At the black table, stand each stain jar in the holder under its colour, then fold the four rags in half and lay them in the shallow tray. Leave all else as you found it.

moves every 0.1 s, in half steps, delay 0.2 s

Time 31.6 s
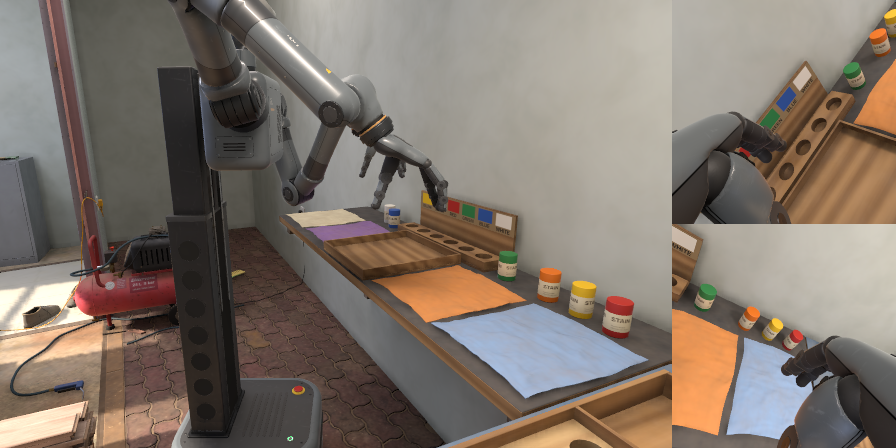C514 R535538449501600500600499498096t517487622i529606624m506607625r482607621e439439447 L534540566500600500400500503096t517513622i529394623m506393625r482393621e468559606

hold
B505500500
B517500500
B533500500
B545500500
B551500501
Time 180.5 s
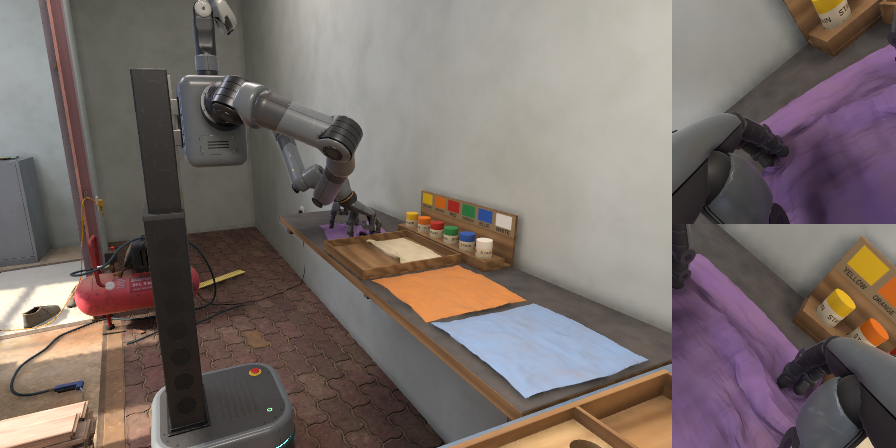C514 R523598603500600500593500537068t517507624i527589625m506594624r487541563e503511511 L506600646501600500407501463086t517505624i528402625m506402624r487460566e437495690

Rt500499500m500498500r500500501
Ri500499500 Lm500502501
Rt500501500 Lm500501501
Lt500502500
hold
Rt500502500i500498500m500497500 L498504499t500499500i500502500m500503500
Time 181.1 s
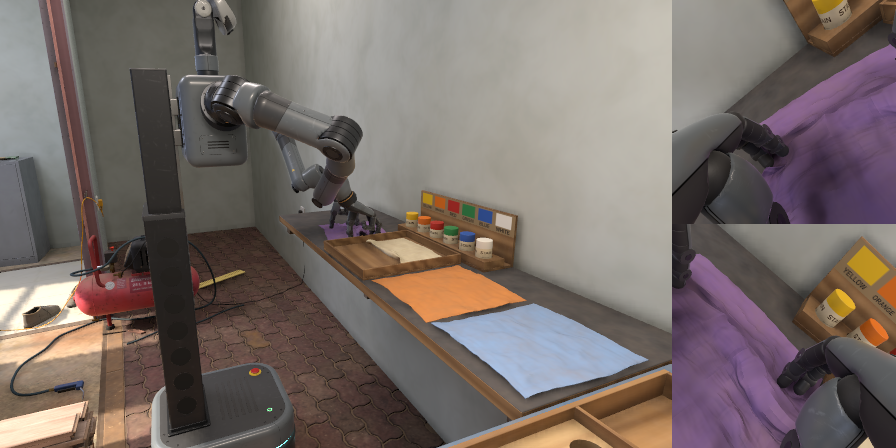C514 R523598603500600500593500538070t517505624i527589625m506594624r487540565e503511511 L506599646501600500407501463087t517505624i528401625m506402625r487460566e437494690

R498494499t500513500i499493500m500492500r500500499 L497494501t500492500i499507500m500508500
R499480497t501526498i499487500m500485500r500500497 L496480500t500490500i499511500m500512500
R499460497t502537493i499481498m500480498 L495462497t500490500i499511500m500512500
R496448495t502530492i499482497m500482497r500500497 L490448497499500502500t500491500i499510500m500505500
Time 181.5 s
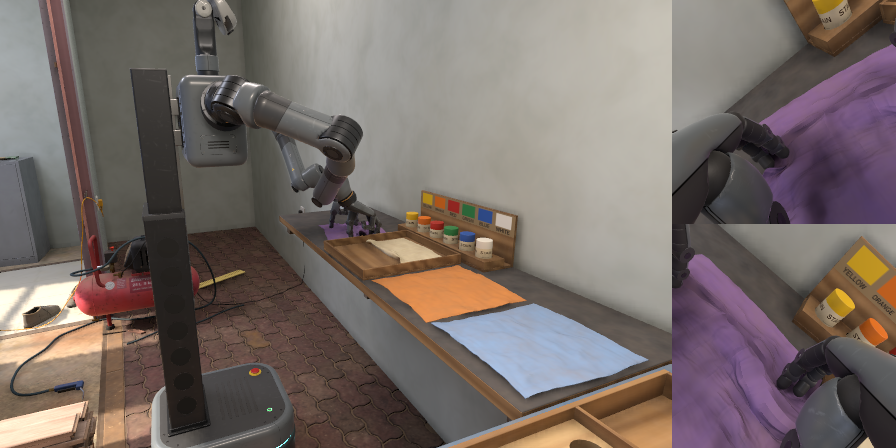C514 R523597603500600500593500537059t517511624i527585625m506590624r487540565e503511511 L506599646500600500407500463079t517501624i528406625m506406625r487460566e437494690

R488444493t499483502i501506501m500502501r500500504 L481446494t500497500i500504500m500505500e487458511
R482452490i501513502m500509502 L477452492t500498500i500503500e485462510
R487472495 L485474494t500499500e492478507
L496492498
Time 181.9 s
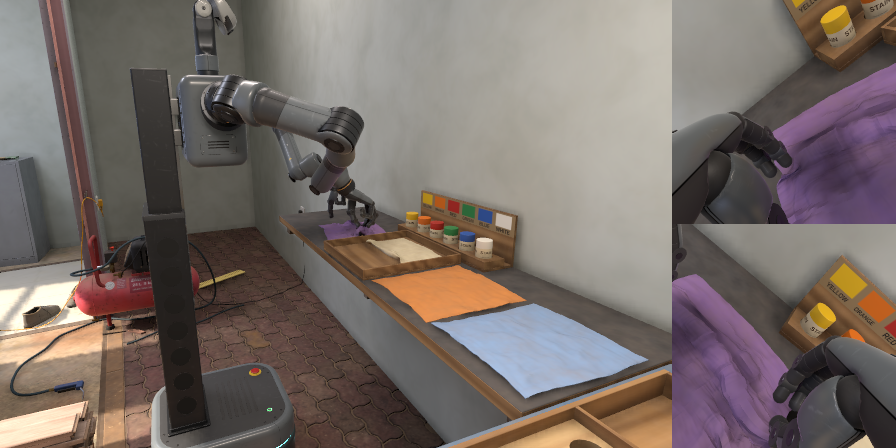C514 R521586602500600500593500538027t517531622i526574624m506576623r487540564e504506507 L503588645500600500407499462060t517492624i527416625m506415625r487460566e434487693

Lt500498500
hold
Lt500494499i500504499m500504499
Rt500506500i500495500m500494500 L500500500500502500500t500501500i500502500m500503500
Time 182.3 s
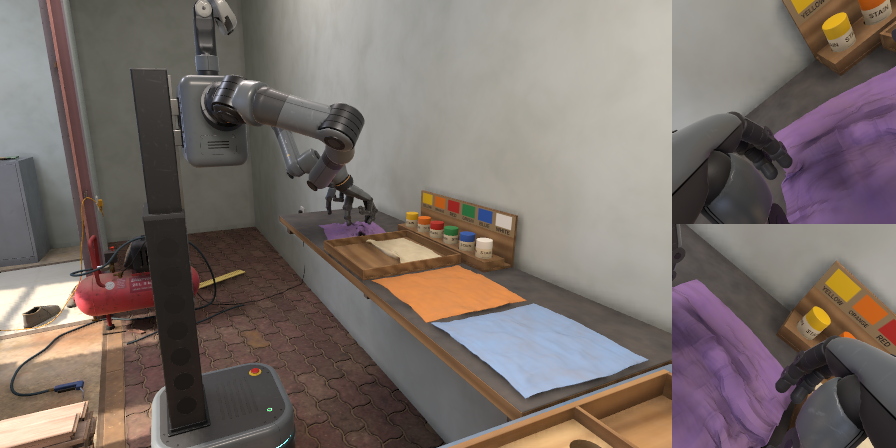C514 R520584601500600500593500537055t516511624i527583625m506583624r487541567e504504506 L502586645499600500407499462058t517491624i527417625m506417625r487460566e433484693

R500502500500502500500t500511500i499490500m500489500 L506502501500504500500t500496500i499506500m500507500
R502506501500506500500t501505500i500498500m500498500r500500499 L515506501500506500500t500492500
R504510505500508500500t501516497i499493498m500493498r500500497 L523508504500510500500t500489500i500505500m500505500
R504510505500508500500t500502499i500496499m500497500r500499500 L527508505501512498500t500491500i500505500m500505500
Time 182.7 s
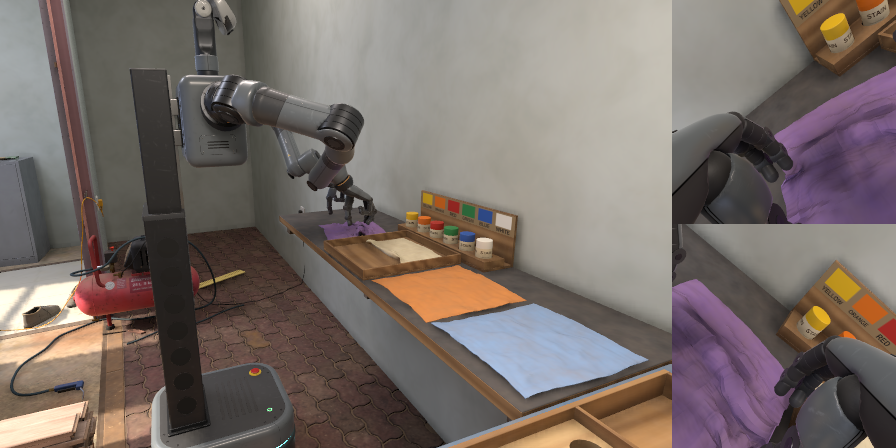C514 R520584601500600500593500536042t516517624i526576625m506576625r487541567e504505506 L502586645499600500407499464050t517488624i526421625m506422625r487460566e433484693

R503510504500508500500t500506498i499494499m500495499r500499500 L527508505501514498500t500496500i499505500m500504500
R503510504500506500500t501516496i499489498m500491498r500500499 L526508503500514500500t500494498i500504499m500504499
R505510503500506500500t500500501i500501500m500499500r500501501 L524508502500512500500t501481495i499510498m500510497r500500498
R505508503500508500500t501509499i500497500m500495500r500501499 L526508503500512500500t500496499i500503499m500502499r500501500
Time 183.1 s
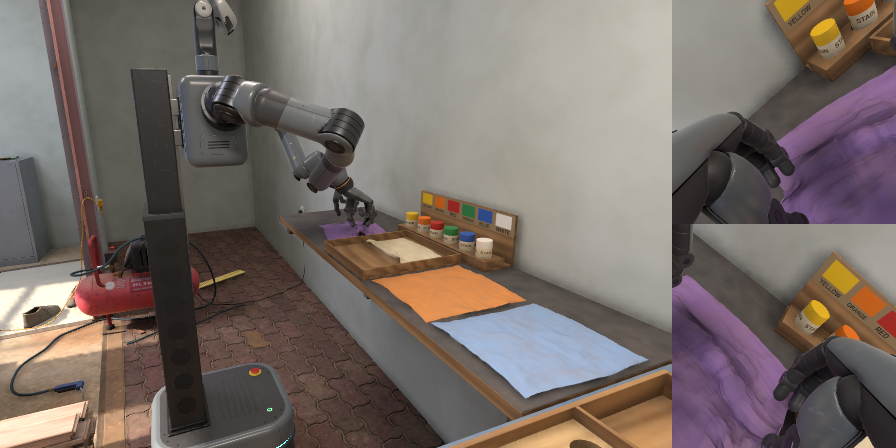C514 R521587602500600500595500531031t517524622i526571624m506572624r487540566e504507509 L508588646500600500404500473034t517478624i526427625m506428625r487460566e435485692

R503508504500508500500t499489503i500505502m500504502r500500502 L527510505500512500500t501491498i500505499m500505499r500500498e513504493
R503510504500508500500 L527510505499512497500t499510502i500496501m500495502r500500501e511504492
R504510505500508500500m500504501 L525508505499512497500
R503508504501506498500 L521506503500510500500
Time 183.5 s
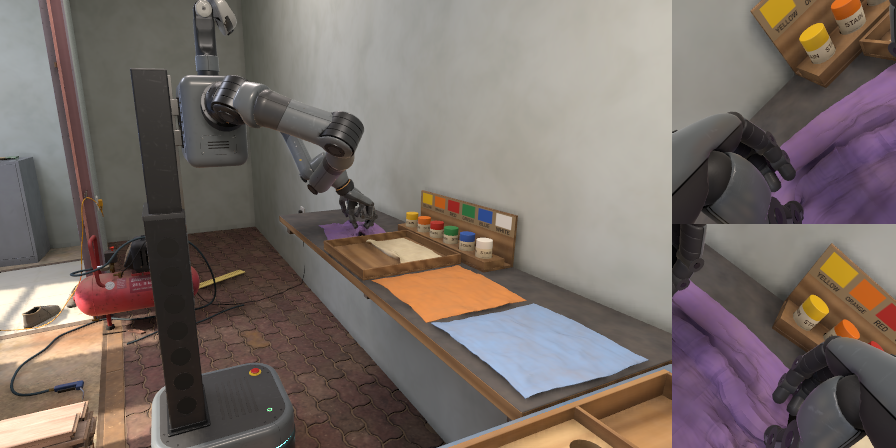C514 R522589603499600500597501525024t517529623i526570624m506569624r487540566e504509511 L514590646499600500402499482018t517468621i525433623m506433623r487460565e437486691

R501506503501504498500i500501500 L515506501500508500500r500500501
hold
R500500500500502500500 L502500501
hold
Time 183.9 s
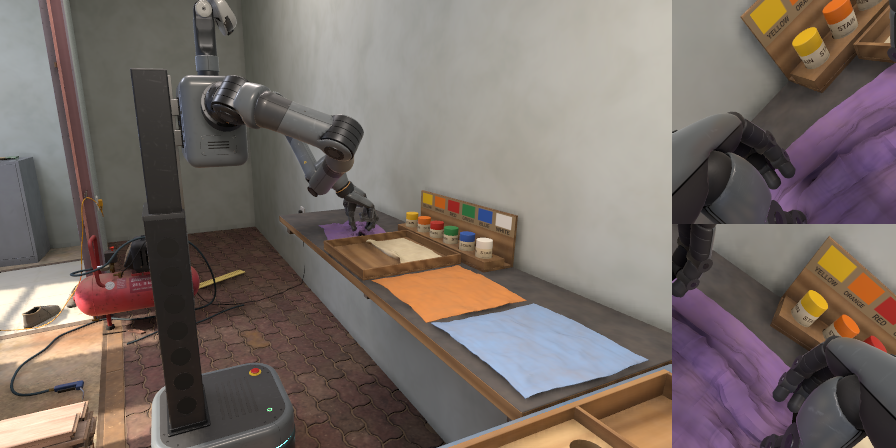C514 R522590604500600500598500521033t516522624i526572625m506572625r487540567e504511512 L518592647500600500401500489031t516477623i526429624m506429625r487460567e439487689

hold
R500504500 L500504500
R500508500 L500508500
R500514500 L500514500
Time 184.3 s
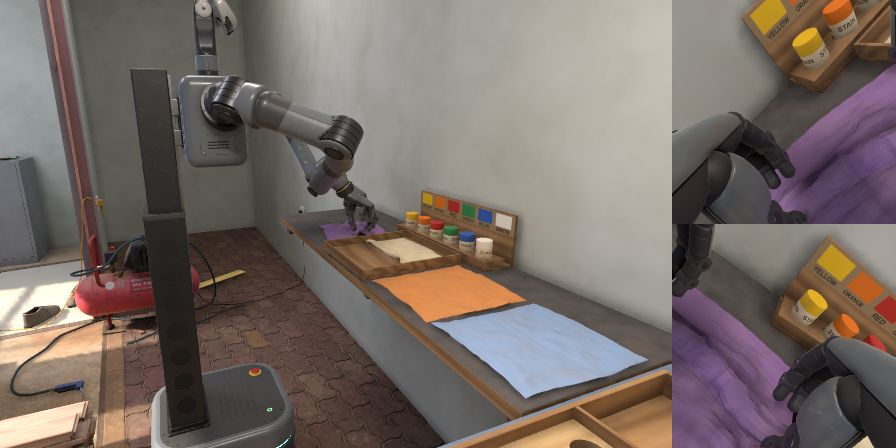C514 R522590604500600500598500520033t516522624i526572625m506572625r487540567e504511513 L518592647500600500401500489031t516477623i526429624m506429625r487460567e439487689

R500516500 L500518500
R500518500 L503518499
R500518500498500499500 L503518499
R500518500e501502507 L501518498
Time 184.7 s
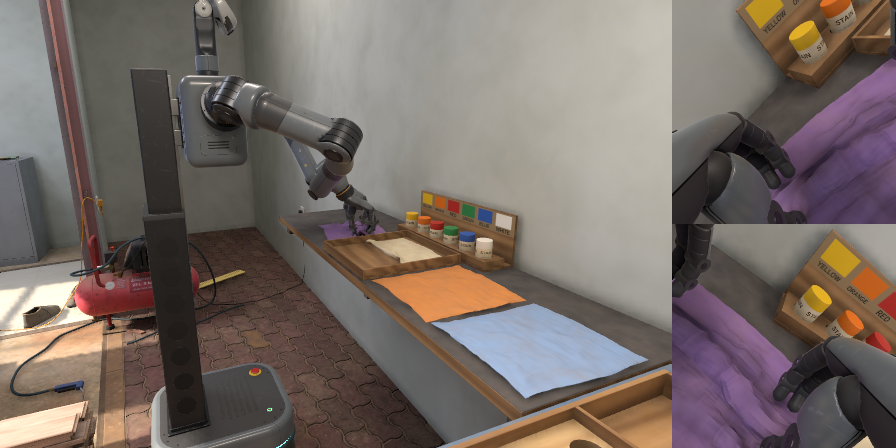C514 R522593604500600500598500520033t516522624i526572625m506572625r487540567e503513513 L519595647500600500401500489031t516477623i526429624m506429625r487460567e439490689

R500518500 L502516501
R500512500 L500512500
R500508500 L497510501
R502504501 L497510501i500499501
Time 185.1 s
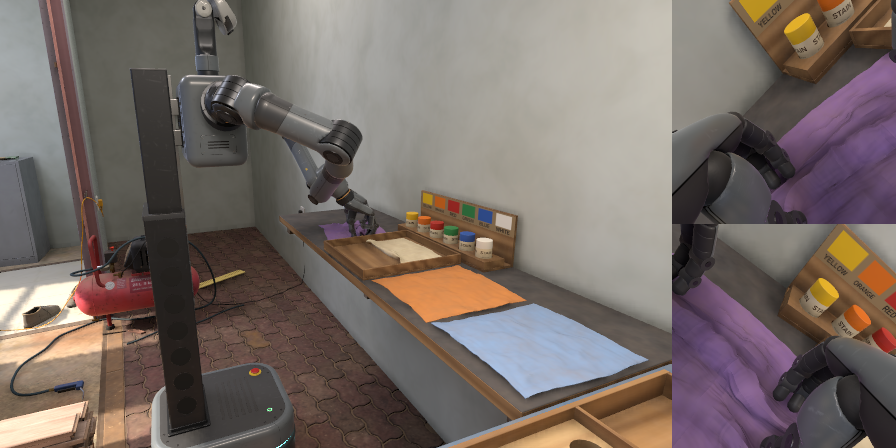C514 R522597604500600500598500521033t516522624i526572625m506572625r487540567e503514515 L519598647501600500401500489031t516477623i526430624m506429625r487460567e440493688

L499510502501500503500
Li500499501
hold
Rt501499499
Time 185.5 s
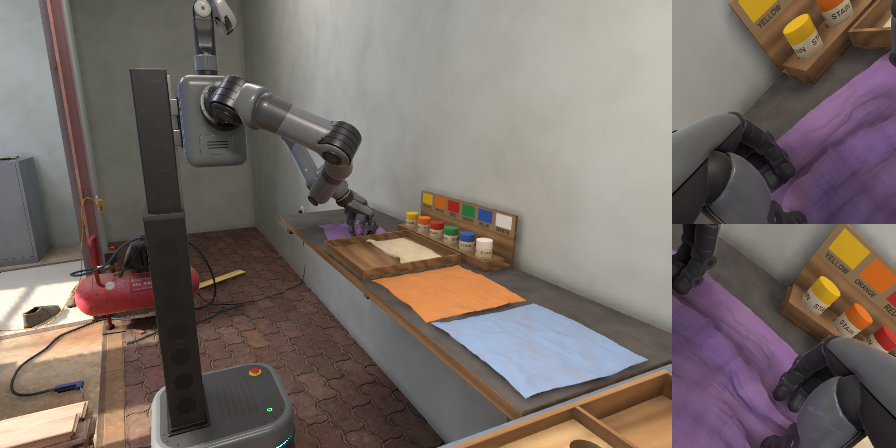C514 R522598604500600500598500520033t516522624i526572625m506572625r487540567e503515515 L519599647500600500401500490032t516477623i526429625m506429625r487460567e440494688

hold
Rt501506500i500495500m500496500 Lt501497501i499506500m500505500
Rt500504500i499494500m500495500 L500502500t501496501
Rm500495500 Li499507500m500505500
R498502499499498502500t500504500i499493499m500495500 Lt500495500i499508499m500505500
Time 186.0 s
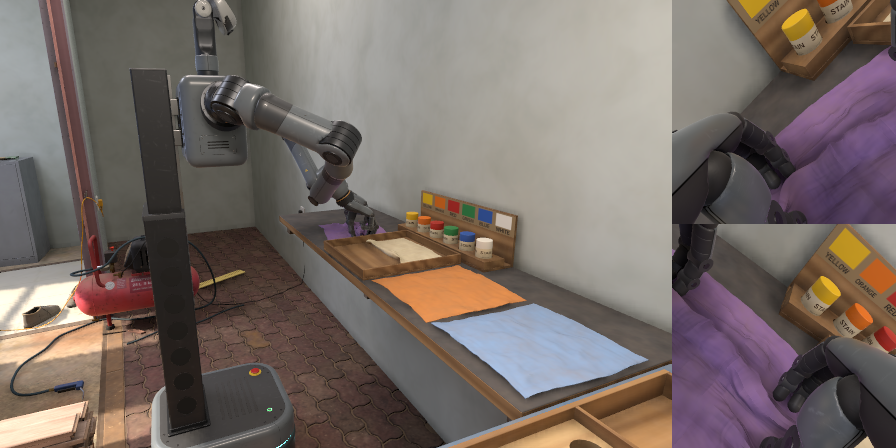C514 R523598604500600500598500520033t517522623i526572625m506571625r487540567e503515515 L519599647500600500401500490031t516477623i526429625m506430625r487460567e440494688

Ri499493499m500495500 Lt500494500i499508499m500505500
Rt500504500i499493499m500495500 L497504501i499508500m500505500
Rt500504500i499494500m500495500 Lt500494500i499506500m500505500
Rt500504500i500495500m500495500 Lt500493499i499506500m500505500
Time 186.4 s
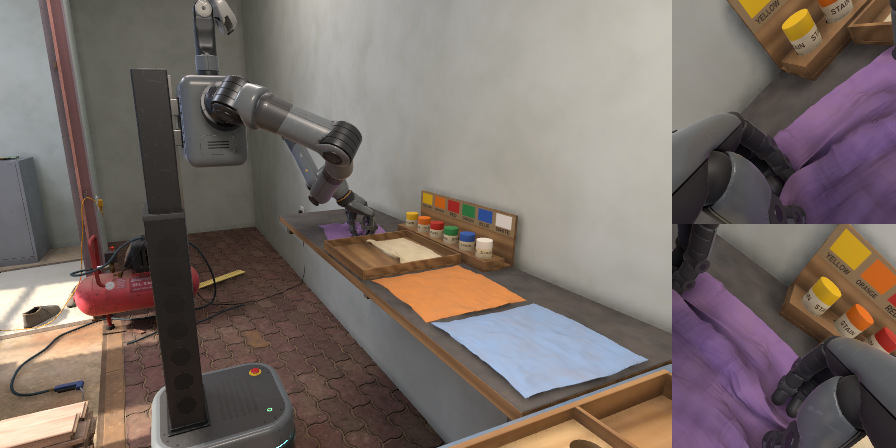C514 R523598604500600499598500521021t517527624i525566625m506565625r487540567e503514515 L519600647500600500401500489019t517472624i525437625m506436625r487460567e440494688

Rt500504500i500495500m500495500 Lt500493499i499508499m500505500
Rt500504500i499494500m500494500 Lt500493499i499508499m500506499
Rt500505500i499493500m500494500 Lt500495500i499508499m500506500
Ri499492499m500494500 Lt500496500i500503499m500505500
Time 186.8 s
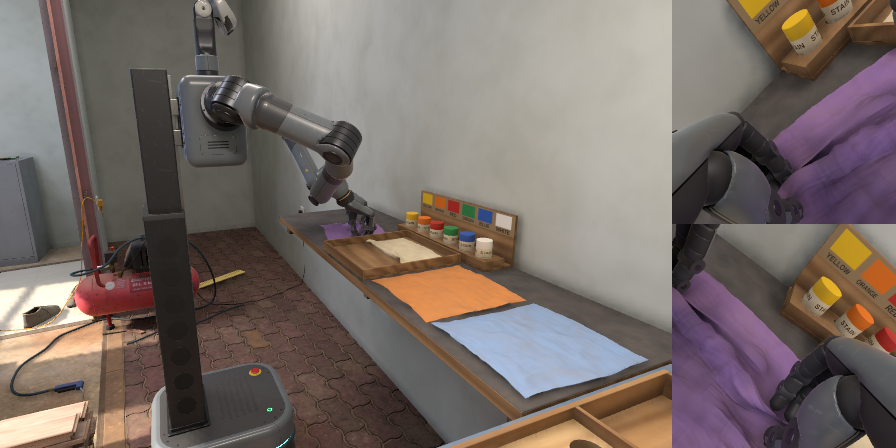C514 R523598604500600499598500521012t517531624i525561625m506559625r487540567e503514515 L519599647500600500401500490006t517465624i524443626m506442625r487460567e440494688

Rt500505500i500496499m500494500 Lt500495500i500502499m500505500
Rt500505500m500494500 Lt500493499i500501498m500506499
Rt500505500m500494499 Lt501494498i499506498m500503498
Rt500506500m500498499 Lt501486495i499511496m500507496r500500498
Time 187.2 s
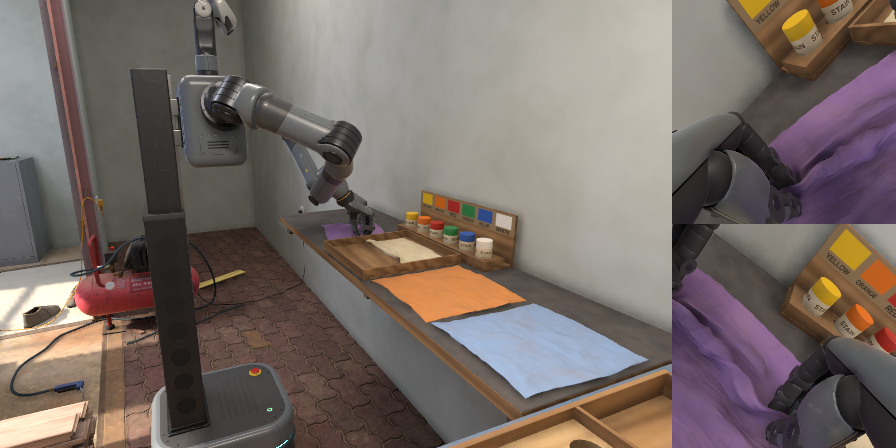C514 R523598604500600499598500521002t517536624i524556626m506553625r487540567e503514515 L519599647500600500401500490000t517463624i524447626m506447625r487460567e440494688

Rt500507499 Lt502480492i499515495m500510494r500500497
Rt500506499i500498499m500496498 Lt503477491i499516494m500511495
Rt501511496i499493498m500491496r500500498 Lr500500497
Rt502518493i499490496m500487494r500500497 Lr500500497
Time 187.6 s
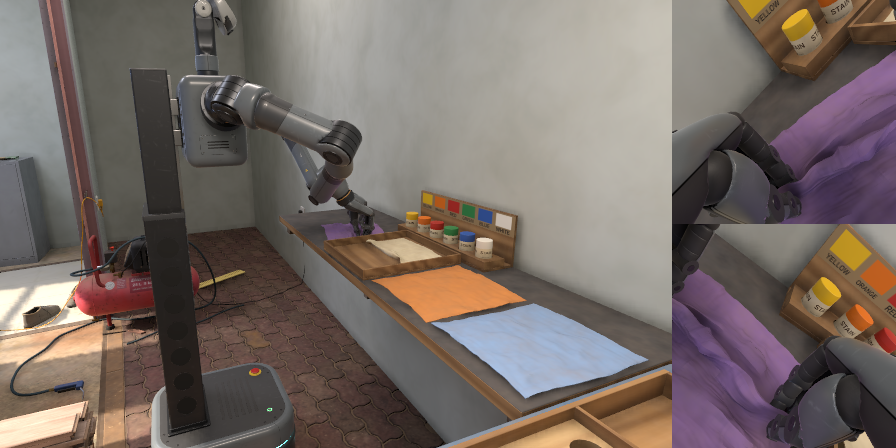C514 R523598604500600499598500521000t517539625i524556625m506553626r487540567e503514515 L519599647500600500401500490000t517462624i524447626m506448625r487460565e440494688

Rt503522491i499488496m500486493
Ri499490496r500500497 Lr500500497
R500498500r500500497 L498498499
R500490500r500500497 L498490499r500500497
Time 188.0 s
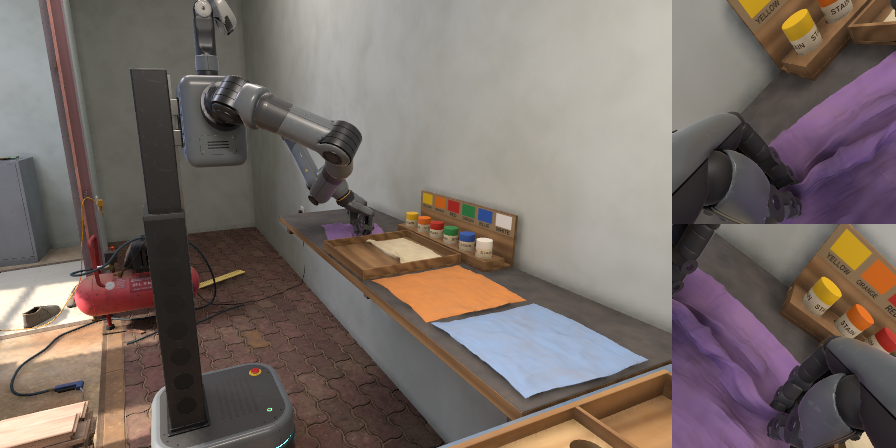C514 R522598604500600499598500521000t517539624i524554624m506551626r487540565e503514515 L519600647500600500401500490000t516463624i524447626m506449625r487460562e440494688

R503480499r500500497 L500480500r500499497
R500474500r500500497 L500474500e502472501
R500468500 L500468500e498470504
R500464500r500501497 L502462501r500499499e497472505
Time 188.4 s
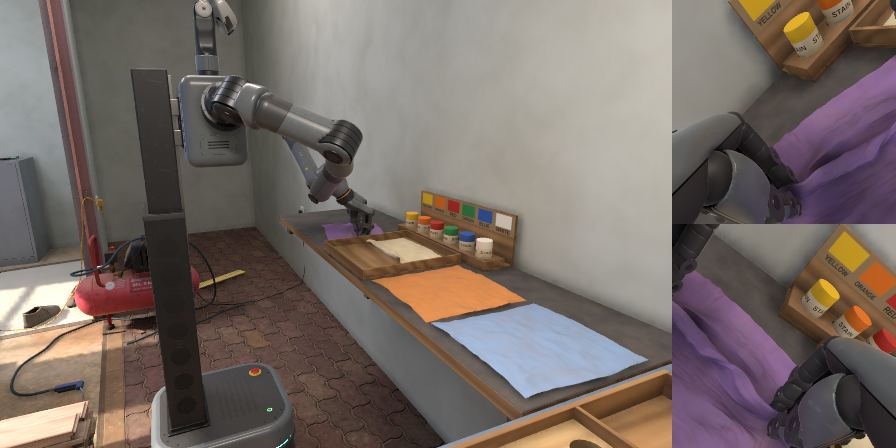C514 R522596604500600499598500521000t517540624i524553625m506551626r487540561e503513514 L519597647500600500401500489000t516463624i524447626m506449625r487460558e440492688

R500464500 L500464500e495470504
R500464500 L500464500500502500500r500498499e496468503
R500468500r500501499 L500468500
R499474502 L499472497
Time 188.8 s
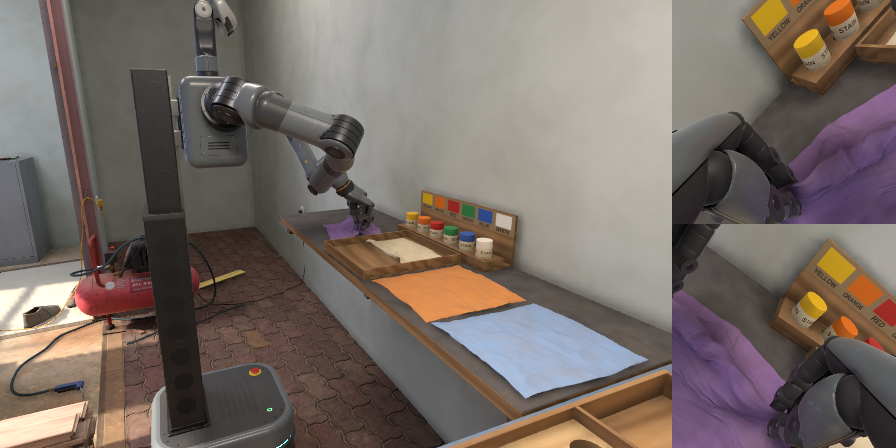C514 R522588604500600499598500521000t517540624i524553625m506551626r487541558e504510513 L519590647500600500401500489000t516463624i524447626m506449625r487458557e439486689

R500486500r500502499 L498486499
hold
R500498500
hold
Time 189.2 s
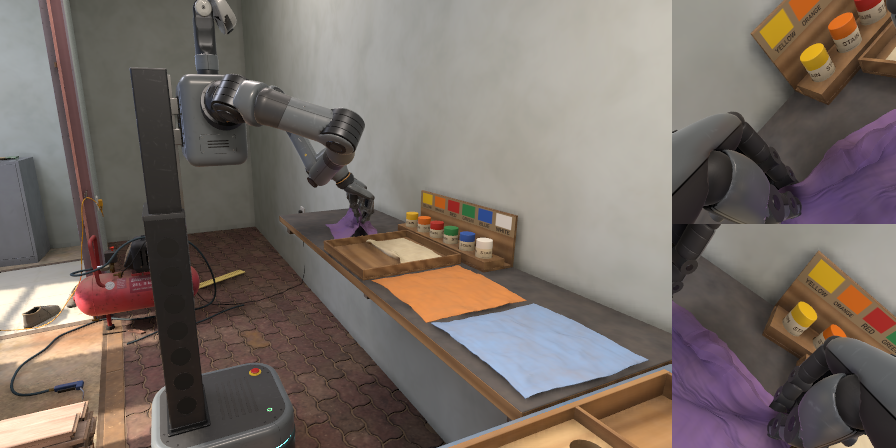C514 R522583604500600499598500521000t517540624i524553625m506551626r486542557e505507512 L519584647500600500400500490000t516463624i524447626m506449625r486457556e438481689

R500498500 L500496500
R500488500500502500500 L498486499
R502472501501506498500 L497474501501504498500
R503456499501508498500 L496460500501508498500
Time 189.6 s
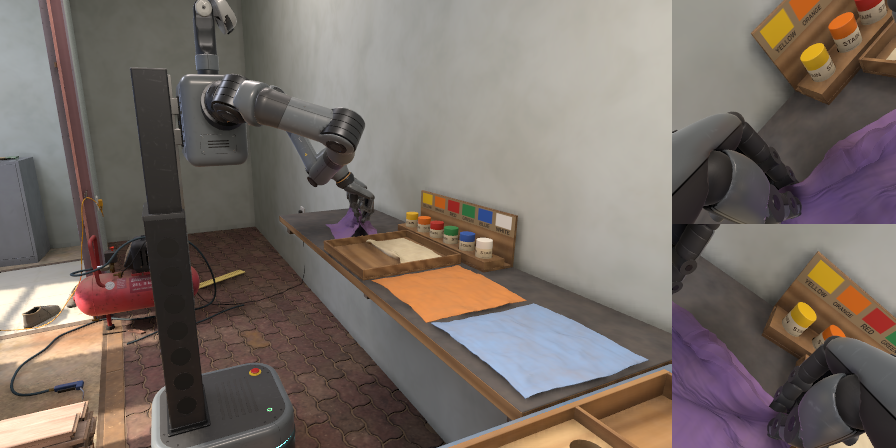C514 R522583604500600499598500521000t517540624i524553625m506551626r486543556e505507512 L519584647500600500400500490000t516463624i524447626m506449625r486457556e438481689

R503444499501508498500e507474499 L494448499499510497500
R503440499502510496500e509472500 L494440499499510497500e482454504
R503438499500512496500 L492440498501510498500e477448504
R504440497499510497500 L490440497502512496500e475454504
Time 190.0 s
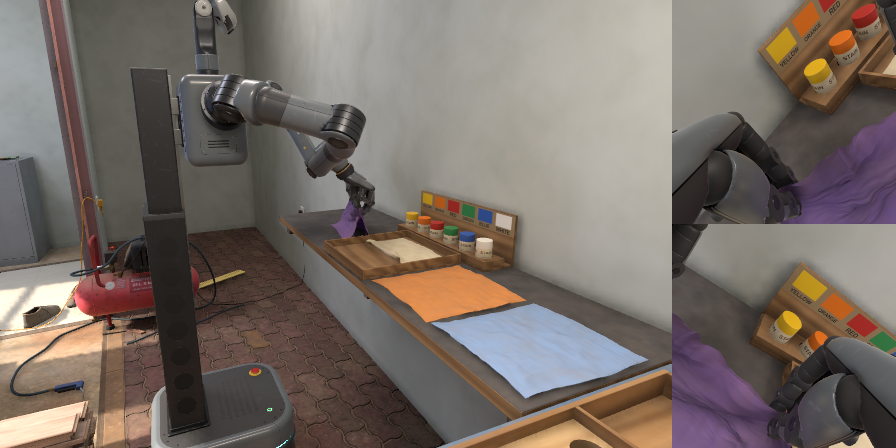C514 R523574604501600500599499516000t517540624i524553625m506550626r486543556e506503511 L518576647501600500400501495000t516463624i524447626m506449625r486457556e435475691

R505442496502506496500 L488440493500508496500
R507448488501492494500 L486444483501494494500
R510454478500480491500 L489450471502482492500
R516460467502474492500 L491458458502476492500
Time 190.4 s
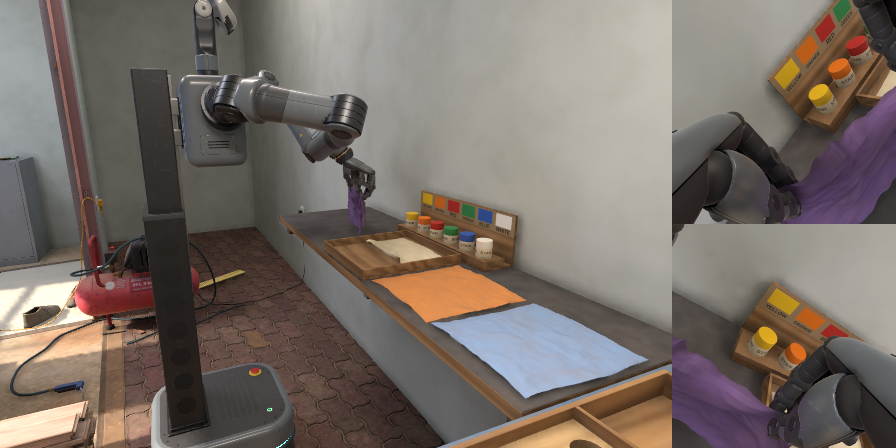C514 R524561603504600501599496509000t517540624i524553625m506550626r486543556e507498510 L516563646504600500400504502000t516463624i524447626m506449625r486457556e430465692

R517468461501474494500 L496464450500476491500e524490481
R518476455501474494500 L499474443500478491500
R520484452501476494500 L501484439501480494500
R520490447501482494500 L504494438500486496500
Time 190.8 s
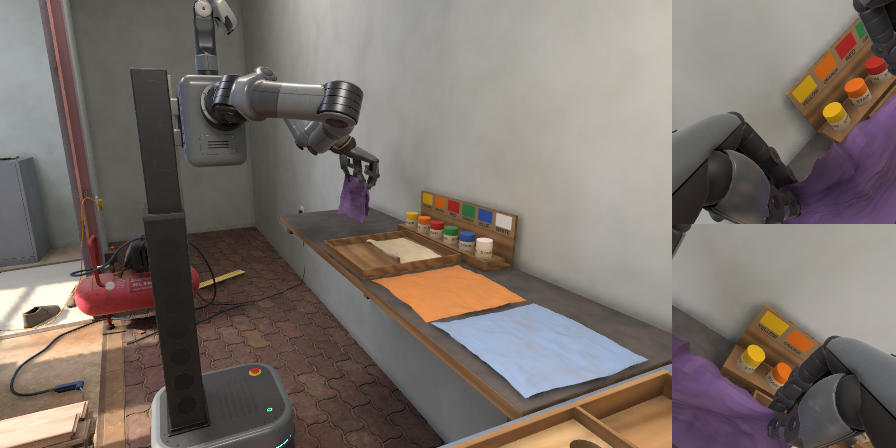C514 R527551597510599503596490526000t517540624i524553624m506550626r486543556e503491499 L515553638511599503402511486000t516463624i524447626m506449625r486457556e430462691

R519496444501488494500 L505500437500492496500e550504463
R519502444500494496500 L507500438502494496500e550502459
R519502444501496498500 L509500439502496496500e547506460
R518502442501496498500 L510502440e544508458
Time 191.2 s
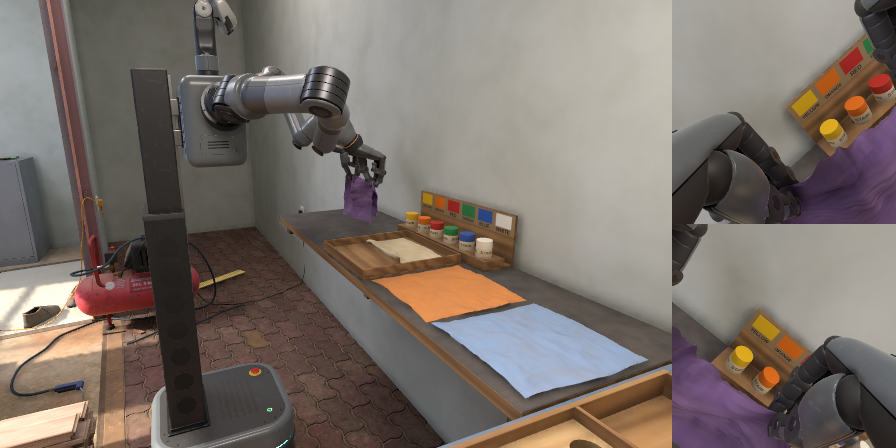C514 R532549586514599505590485540000t517540624i524553624m506550626r486543556e494485484 L515551625515599504404515476000t516463624i524447626m506449625r486457556e441463684

R517500441502496496500 L510502440499498497500e540506456
R517500441502496496500 L510500440500496496500
R515502440501496498500 L512500440
R515502440501496498500 L512502440501496498500
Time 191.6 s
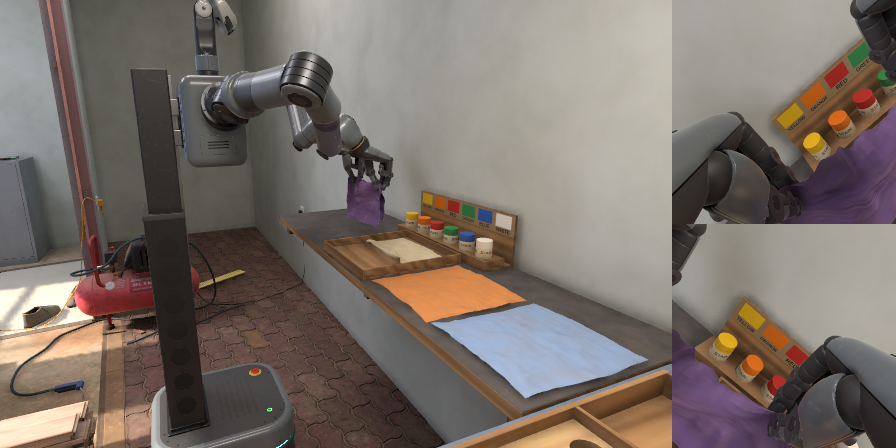C514 R536549573517598506589482543000t517540624i524553624m506550626r486543556e485479475 L518551612517598506405518474000t516463624i524447626m506449625r486457556e450464674

R516502442501498498500 L513504443501496498500
R516502442501498498500 L513504443e530510450
R515504440501496498500 L513502443499498497500e527506446
R515504440 L516502442
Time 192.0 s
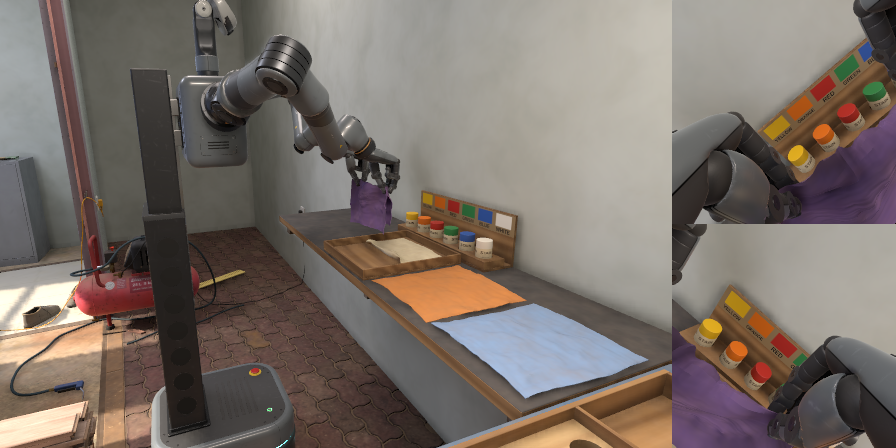C514 R539550560518598507587480545000t517540624i524553624m506550626r486543556e474473468 L521552599518598507406520471000t516463624i524447626m506449625r486457556e458468664

R514504441501498498500 L516504445501498498500
R514504441499498497500 L516504445501496498500
R513504443501496498500 L515504447499496497500
R510504457501498498500 L511502458
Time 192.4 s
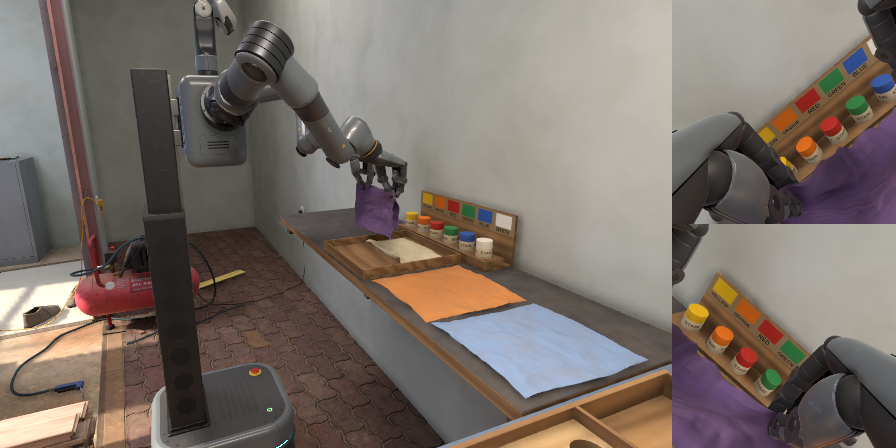C514 R542551547519598508586479547000t517540624i524553624m506550626r486543556e466468466 L524552586520598508407521470000t516463624i524447626m506449625r486457556e464470652

R505502473 L506500476501500498500
R501500489 L503500490
R501500498
hold
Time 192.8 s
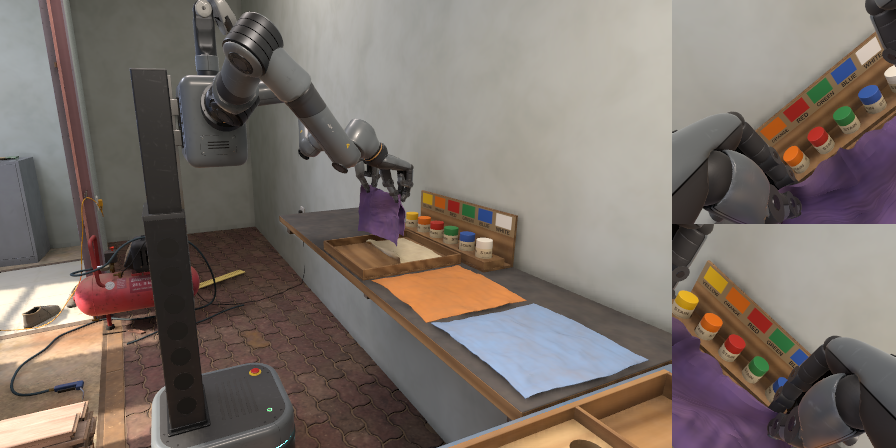C514 R545551537521597509585478548000t517540624i524553624m506550626r486543556e462465465 L527553577521597509408523468000t516463624i524447626m506449625r486457556e467473644

hold
hold
hold
L499500502
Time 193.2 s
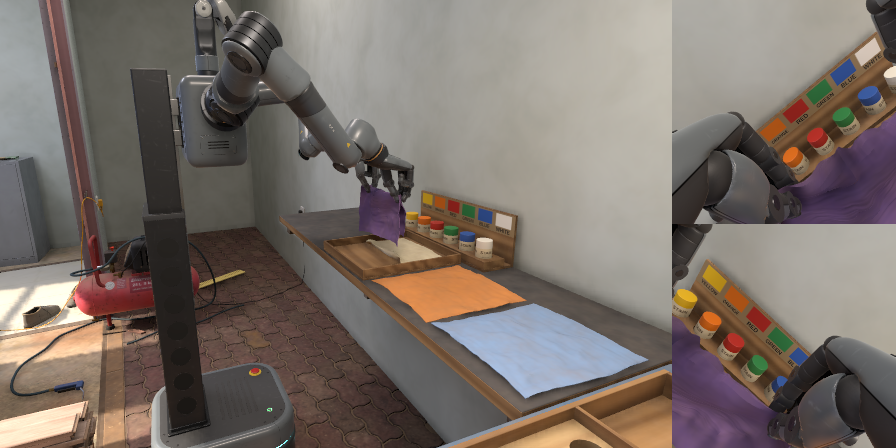C514 R545551537521597508585478548000t517540624i524553624m506550626r486543556e462465465 L527553577521597509408523468000t516463624i524447626m506449625r486457556e467474644

Le499492497
hold
R500504500 L500504500
R498508499501498498500 L500510500
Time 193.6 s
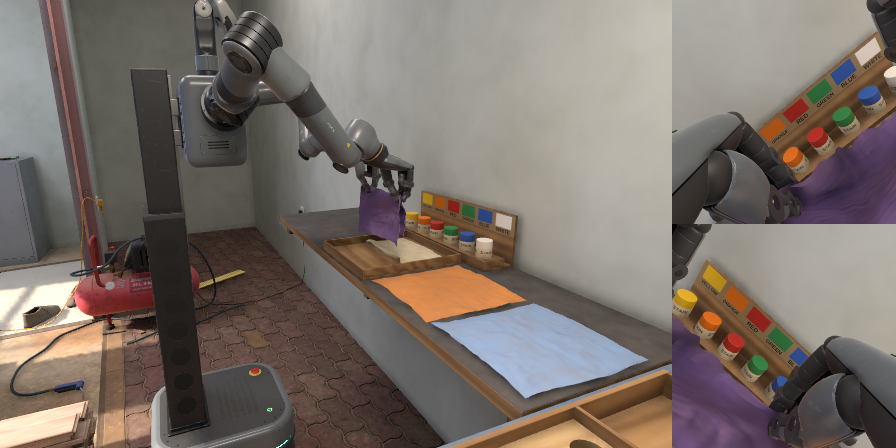C514 R545551537521597508585478548000t517540624i524553624m506550626r486543556e462465465 L527553577521597509408523468000t516463624i524447626m506449625r486457556e467473644

R499514497 L500516500
R499520497 L501520498
R499522497 L498522499
R497524496 L498524499501500498500
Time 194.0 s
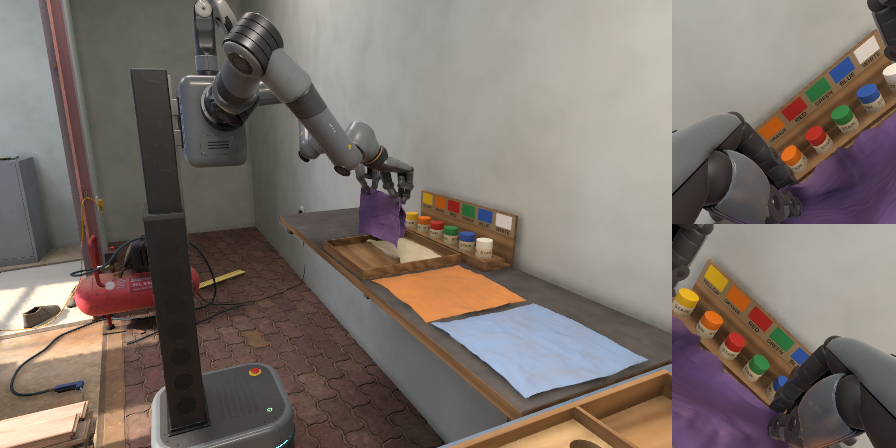C514 R545553537521597509584477549000t517540624i524553624m506550626r486543556e462465465 L527555577521597509408523468000t516463624i524447626m506449625r486457556e467474643

R496524495499500497500 L496524498
R493522496 L496524498
R493520496501498498500 L496522500
R490520497 L492522498499500497500
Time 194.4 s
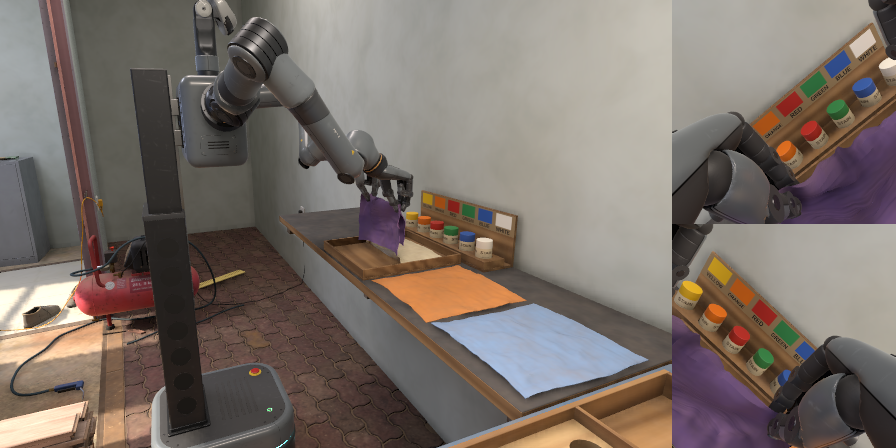C514 R544558536522597509584476549000t517540624i524553624m506550626r486543556e464467465 L527560577522597509408524469000t516463624i524447626m506449625r486457556e468477642

R487520495 L489520496e502510488
R483516493501500498500 L485518494e502504488
R483516493 L485516494501500498500
R487518495 L485518494
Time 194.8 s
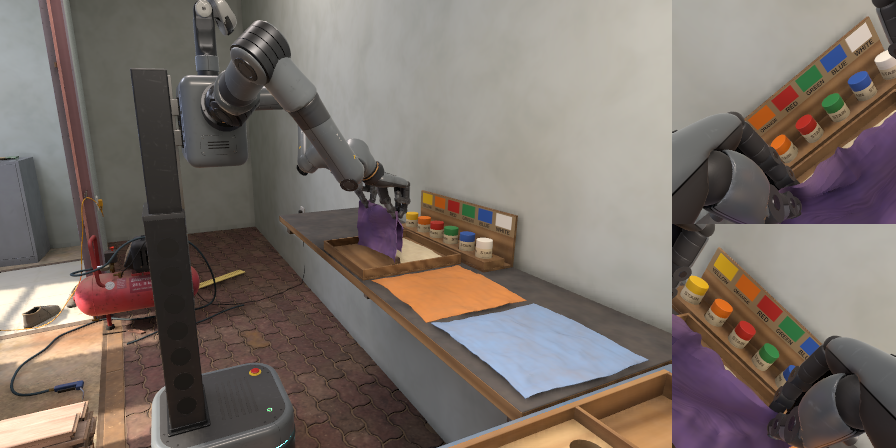C514 R542563535523597510583475549000t517540624i524553624m506550626r486543556e465469465 L525565576523597509408525468000t516463624i524447626m506449625r486457556e468480640

R494518499501500498500 L493520496501500498500
R504520502 L502522501
R509520505501500498500 L509522505501500498500
R513518505 L512518507
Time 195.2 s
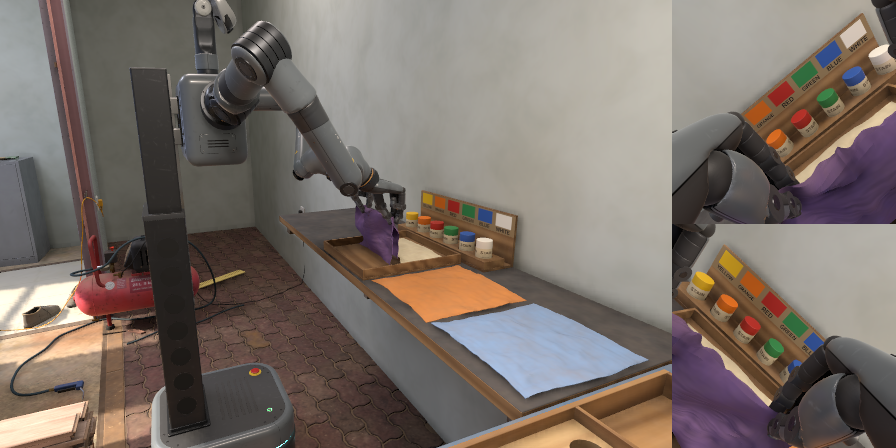C514 R540567534524596510583474549000t517540624i524553624m506550626r486543556e466469465 L523569575524597510409526469000t516463624i524447626m506449625r486457556e468482638

R513512505 L512512507
R509506505 L509506505
R504502502499500497500 L504502502501500498500
hold
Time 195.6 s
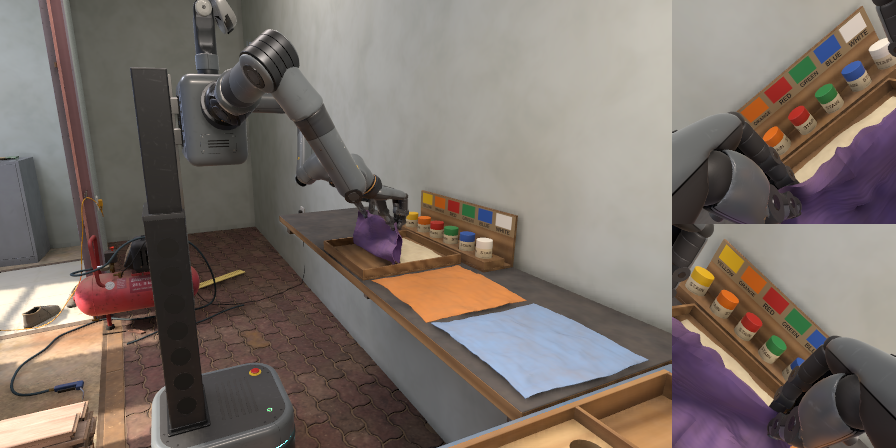C514 R542571535525596511583473549000t517540624i524553624m506550626r486543556e469473466 L525573576525596510409527469000t516463624i524447626m506449625r486457556e468485638

hold
L500500500
hold
hold
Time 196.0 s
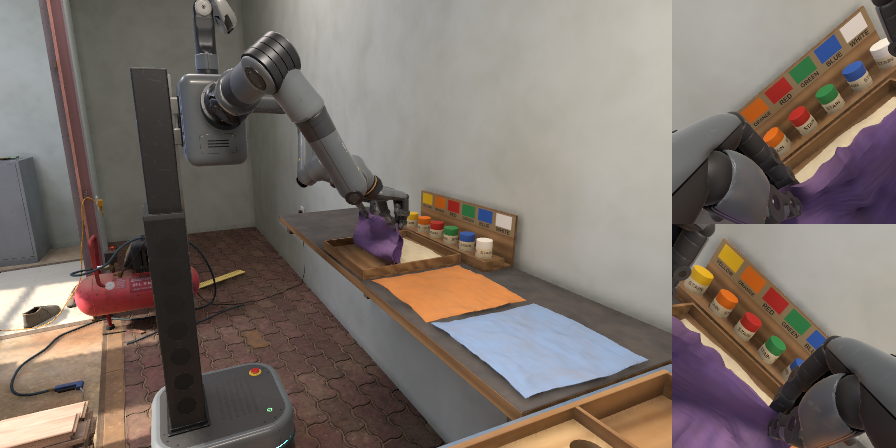C514 R543571535526596510583472549000t517540624i524553624m506550626r486543556e470473466 L526573576526596510409528469000t516463624i524447626m506449625r486457556e468486638

hold
R500492500 L500492500
R500482500 L500482500
R501472503499500502500 L500472500499500502500
R501466503 L500466500e498474508
R502464501501502503500 L502464501e498470508
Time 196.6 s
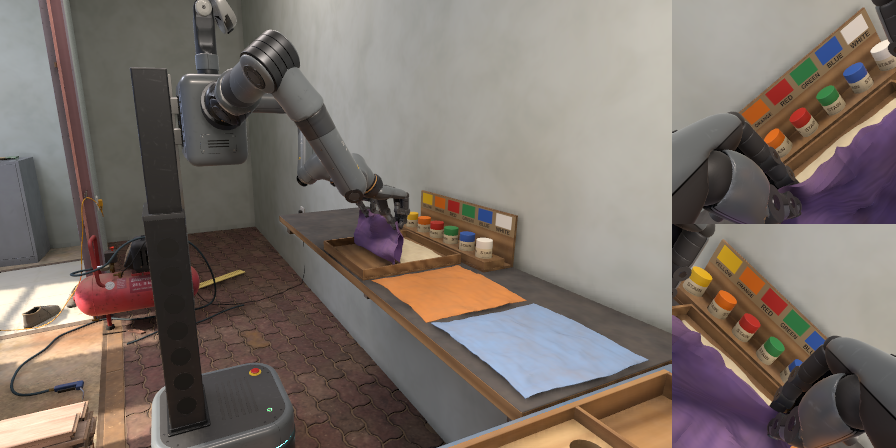C514 R543569535526596510583472549000t517540624i524553624m506550626r486543556e469472465 L526572576526596510409528469000t516463624i524447626m506449625r486457556e468485638

R504464502 L502464501e498476508
R507464504499500502500 L506462501499500502500e498480508
R511468506 L510466503e497480510
R519474508 L519472508e497484510
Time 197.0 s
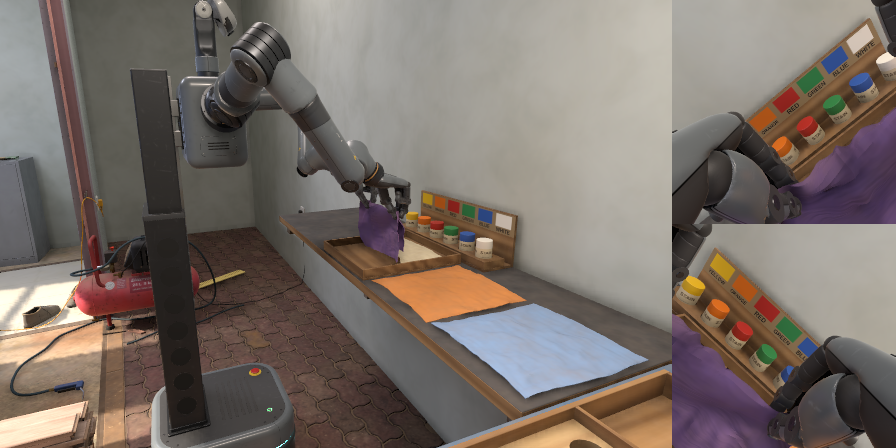C514 R543562535525596510583474548000t517540624i524553624m506550626r486543556e465469465 L526564576525596510409527469000t516463624i524447626m506449625r486457556e468480640

R524478511 L524478511e497486510
R530482512 L529484514e498492508
R532486513 L532486513e499494502
R532488513 L532488513
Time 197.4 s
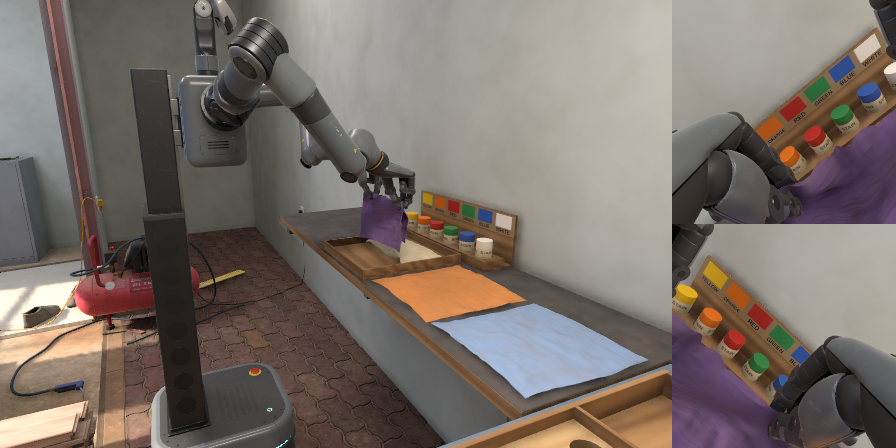C514 R547556537524597510583475549000t517540624i524553624m506550626r486543556e465467465 L530558578524597509409526469000t516463624i524447626m506449625r486457556e467476642

R527490513 L528490511
R516498509 L517500507
R502510501 L502512501
R487522495 L487520495
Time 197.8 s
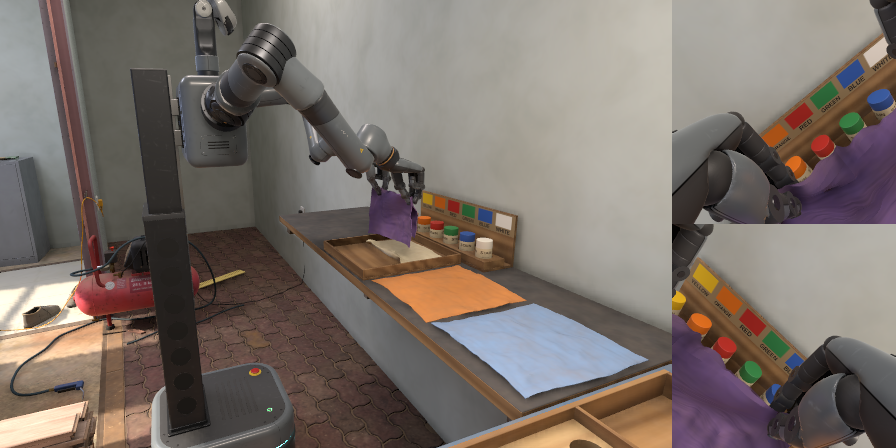C514 R554553540524597510584475549000t517540624i524553624m506550626r486543556e468470466 L537555581524597510409526468000t516463624i524447626m506449625r486457556e467475643

R480526491 L479526493
R476524489 L475526491
R474520490 L474522490
R470518488 L470518488e501502494
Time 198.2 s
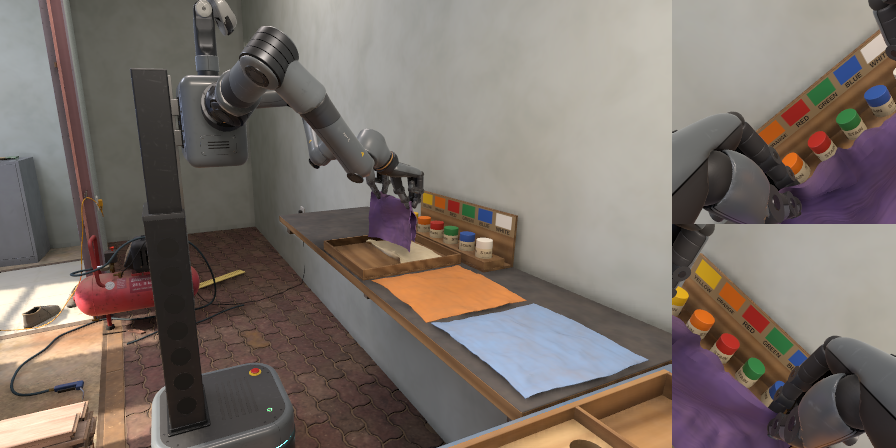C514 R552557539524597510584474549000t517540624i524553624m506550626r486543556e469471466 L535559580524597509409526469000t516463624i524447626m506449625r486457556e468478642

R468516487 L468516487
R468514487 L470514488
R470516488 L470516488
R472518489 L472520489501500498500
